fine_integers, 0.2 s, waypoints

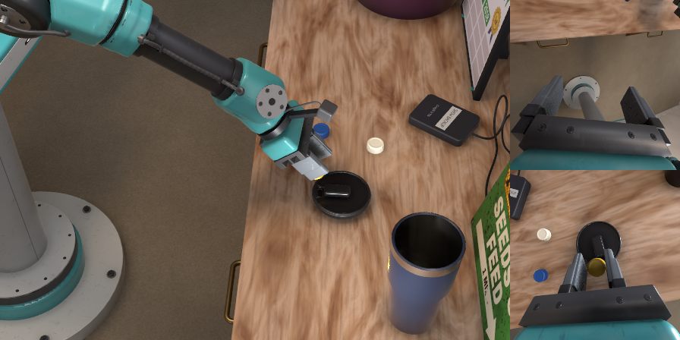R 817 -136 844, 66 6 -75, 10 -100 1, 31. L 529 216 1023, 28 -31 -91, -9 -95 29, 94. Camera 989 -1033 1837, -20 64 -74, 96 28 -2
81718,-13554,84441,-29122,-1432,-10935,3093,52871,21557,102279,28014,-688,4259,9400

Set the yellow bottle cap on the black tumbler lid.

81810,-14166,84441,-29129,-1309,-10938,2800,52880,21529,102279,28018,-694,4256,9400
